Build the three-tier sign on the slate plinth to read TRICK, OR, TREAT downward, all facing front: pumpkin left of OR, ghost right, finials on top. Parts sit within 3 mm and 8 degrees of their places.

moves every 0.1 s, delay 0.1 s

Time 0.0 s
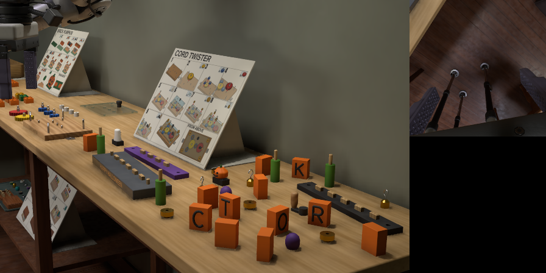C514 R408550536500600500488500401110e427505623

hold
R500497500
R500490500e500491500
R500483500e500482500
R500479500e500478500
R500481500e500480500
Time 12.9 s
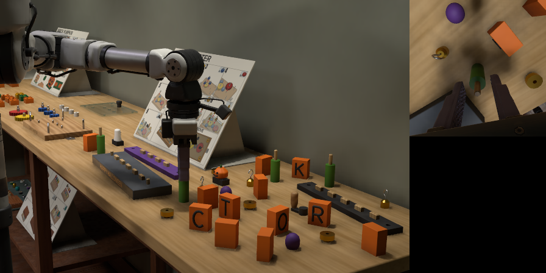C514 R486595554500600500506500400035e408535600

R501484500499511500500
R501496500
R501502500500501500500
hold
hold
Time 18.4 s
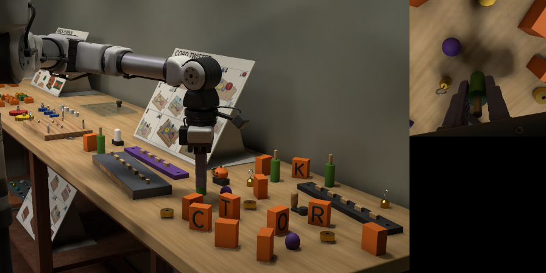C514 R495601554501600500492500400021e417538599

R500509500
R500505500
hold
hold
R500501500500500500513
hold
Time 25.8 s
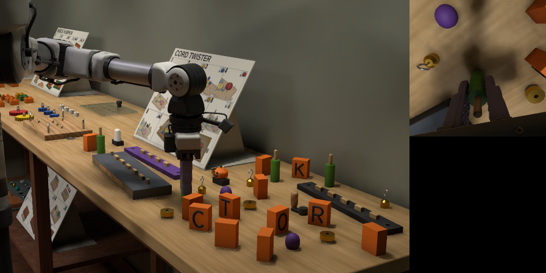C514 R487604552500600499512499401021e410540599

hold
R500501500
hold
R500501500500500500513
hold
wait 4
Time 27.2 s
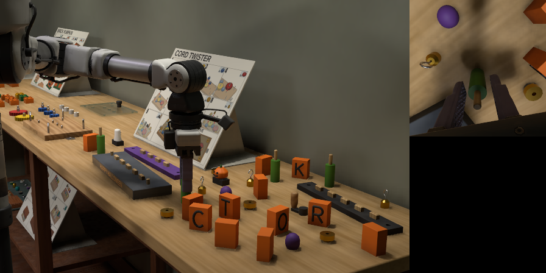C514 R487601552500600499513499401034e410538599

R500466500500487500500
R500477500500487500500
R500491500500492500500
R500500500500497500500
R500503500
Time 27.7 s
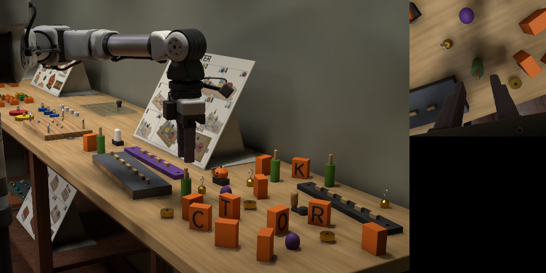C514 R487587552501600499532499405034e410532600

hold
hold
hold
R500508500
R500518500
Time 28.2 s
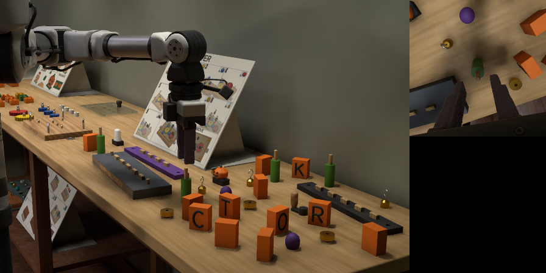C514 R487588552501600500533499406034e410532600

R500530500
R500537501
R500532500
R500520500
R500509500
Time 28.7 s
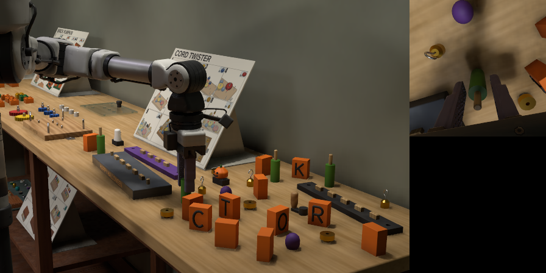C514 R487603552500600499533499406034e410539599

hold
hold
R499500500500500500466
hold
R500500500
hold
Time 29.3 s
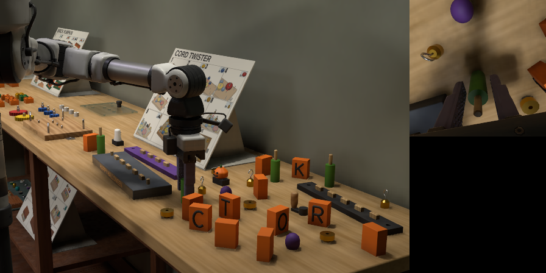C514 R487605552501600499533499406034e410540599

hold
hold
hold
hold
R500493500e499501500
R500484500
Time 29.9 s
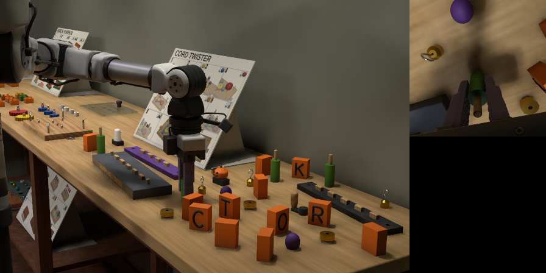C514 R487604552500600499533499406021e410540599

R500472500
R500463500
R500467500
R500477499
R500489500
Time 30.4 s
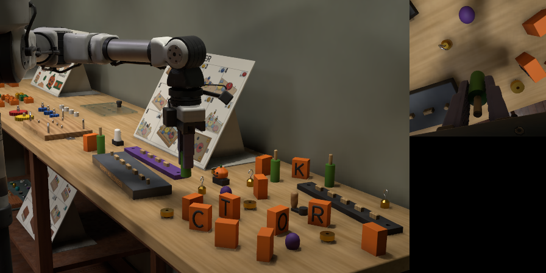C514 R487589552501600500533499406021e410533600

R500497500
hold
hold
R500493500
R500484500
R500472500
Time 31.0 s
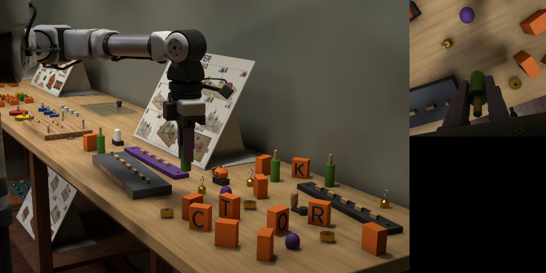C514 R487586552500600500533499405021e410531600

R500464501
R500467503
R500476506e499494500
R499487513e494499500
R499498518
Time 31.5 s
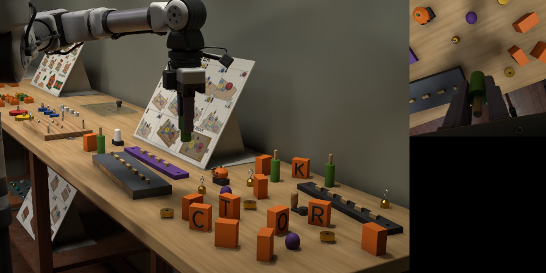C514 R487570553500600500532500405021e410524600

R499509523
R498519528
R498529533
R498535535
R498538531
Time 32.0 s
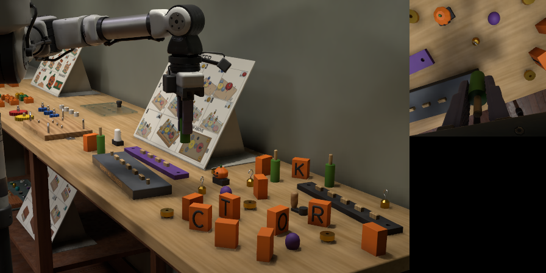C514 R486577567500600499533499405021e403528600

R498537526
R499535518
R499531512
R499523506
R500514501
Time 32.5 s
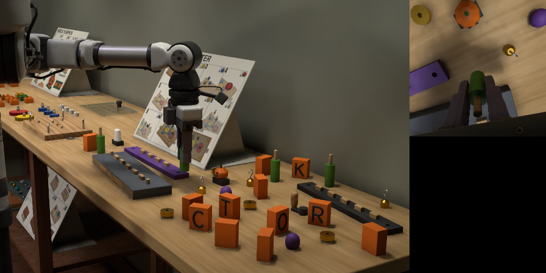C514 R486596579500600499533499406021e397537599

R500507500
hold
hold
hold
R500504500
R500510500e499508499
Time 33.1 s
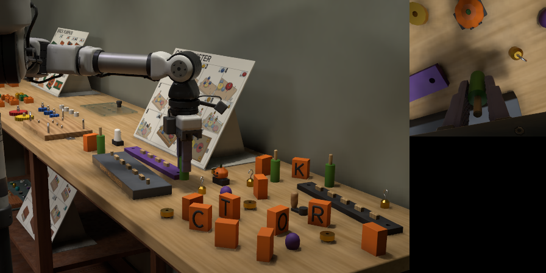C514 R486600580501600500533499406021e397539599

R500511500
R500509500
R500505500
hold
hold
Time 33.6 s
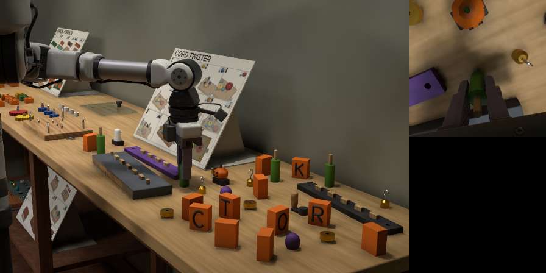C514 R486605580501600499533499406021e397542598

R500501500500500500514
hold
hold
hold
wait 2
R500494500
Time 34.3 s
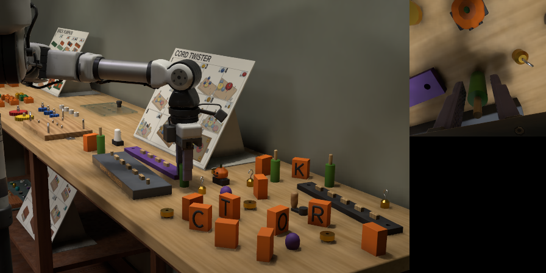C514 R486605580501600499533499406035e397542598

R500486500
R500474500
R500463500
R500462500e499483502
R500471499e500490501
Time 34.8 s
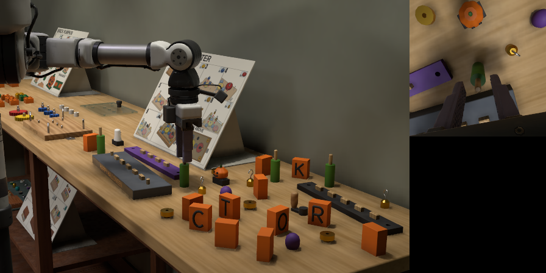C514 R485592580501600500533500406035e397536599

R500485500e501496500
R500498500e501500500
R500504500e501501500
Re500501500
hold
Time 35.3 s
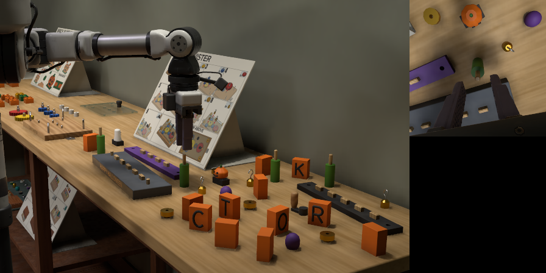C514 R485587580501600500533500406035e397534599

R500500500
hold
R500505500
R500512500
R500524500
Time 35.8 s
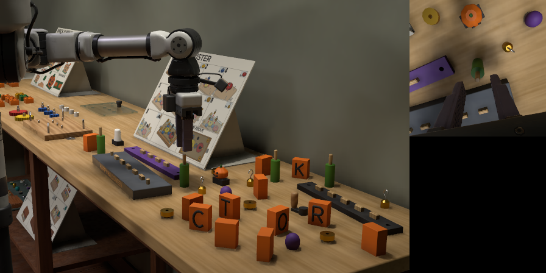C514 R485589580501600500533499406035e397534599

R500535500
R500536500
R500526501
R500514500
R500505500
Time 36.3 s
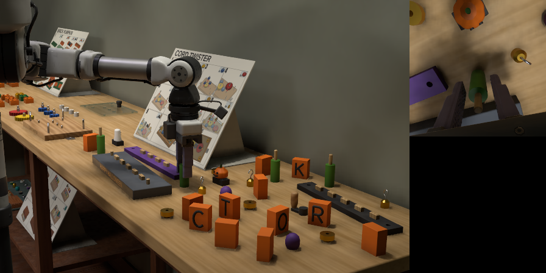C514 R486604580501600499533499406035e397541599

R500501500
hold
R500500500500500500466
hold
hold
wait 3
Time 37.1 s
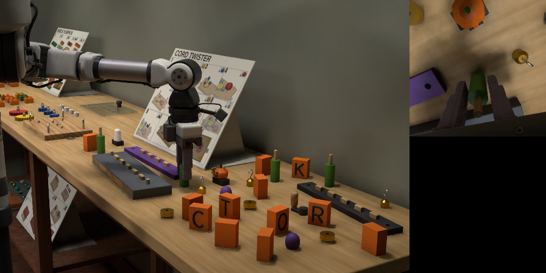C514 R486605580501600499533499406021e397542598

hold
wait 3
R500493500
R500484500
R500471500e498488502
R500463500e499485502
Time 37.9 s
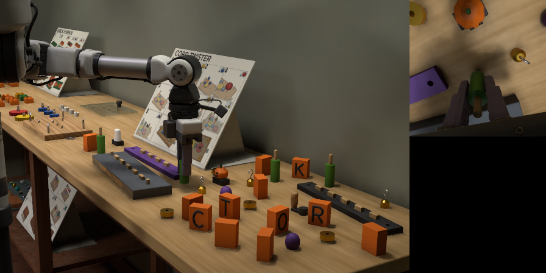C514 R486601580501600500533499406021e397540599

R500467500
R500477499
R500489499
hold
hold
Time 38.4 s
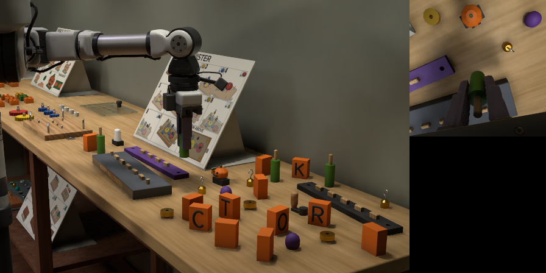C514 R485587580501600500533500406021e397533599

hold
hold
R500493500
R500483500
R500472500
R501465499
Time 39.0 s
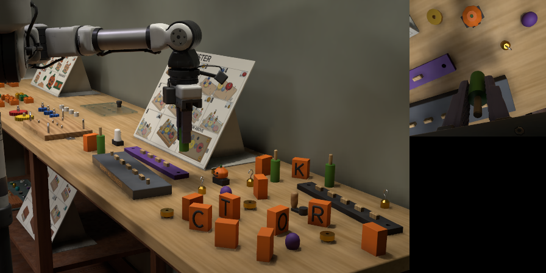C514 R485582580501600500533500405021e397531600

R501467497
R501476494
R501487488
R501497482
R501509476
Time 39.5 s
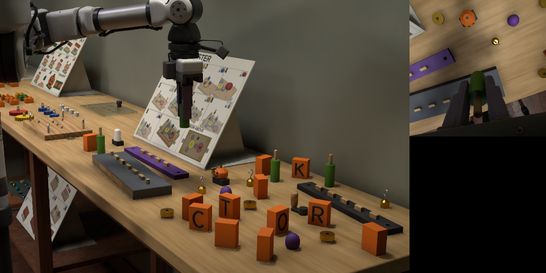C514 R486569576500600500533500405021e399524600

R502520472
R503529468
R502535466
R502537469e513523500
R502536474
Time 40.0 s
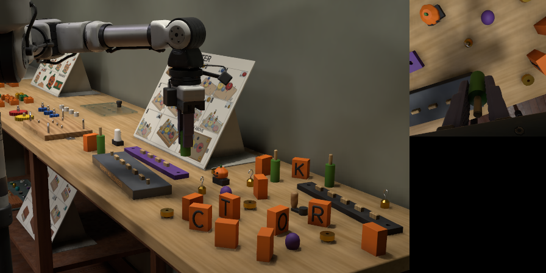C514 R487583559500600500533500406021e405529600

R501535481
R500532488
R500523494
R500514498
R500507501
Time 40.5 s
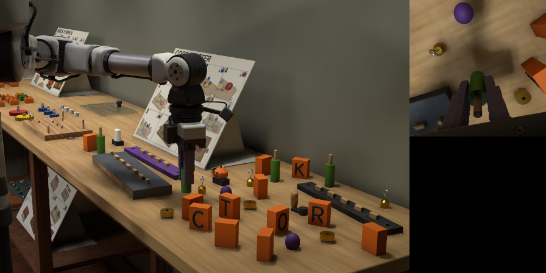C514 R487599552500600499533499406021e410538599

R500502501
hold
hold
R500505500
R500510500
R500511500
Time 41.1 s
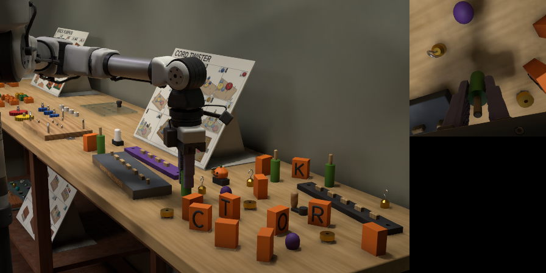C514 R487601552500600499533499406021e410539599

R500509500
hold
R500501500
hold
hold
R500501500500500500513
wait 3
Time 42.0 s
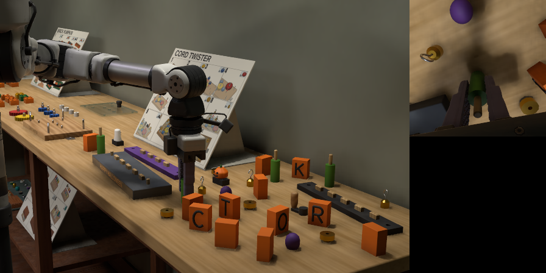C514 R487605552500600499533499406021e410541599

hold
hold
R500495500
R500487500
R500475500e499491502
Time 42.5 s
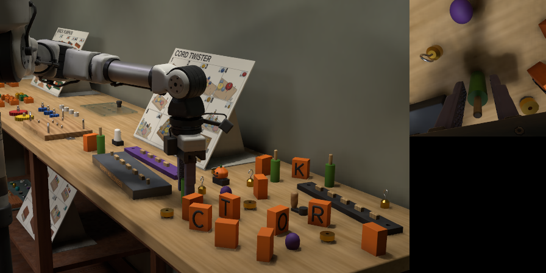C514 R487604552500600499533499406034e410541599

R501464500e501486502
R500463500e500485502
R500470500e499486502
R500483500
R500496500
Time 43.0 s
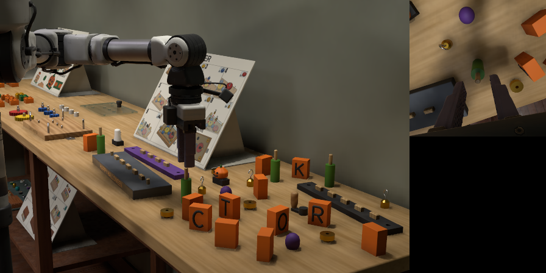C514 R487588552501600499533499406034e410534600

R500503500
hold
hold
hold
R500508499
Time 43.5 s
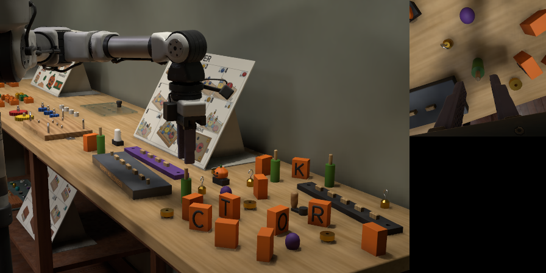C514 R487587552500600499533499406034e410533600

R500519499
R500531500
R500537501
R500531500
R500520500500500499500
